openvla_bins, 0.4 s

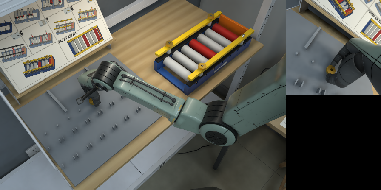R -188 15 1030, 1 61 79, -58 -64 50, 13, tips 20 32 149, 21 77 150, 8 52 88, -13 49 78. Base. Camera 855, -1 -61 -80

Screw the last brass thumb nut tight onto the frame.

133 114 113 128 126 125 0 128 128 128 128 128 128 128 128 124 128 128 125 128 128 128
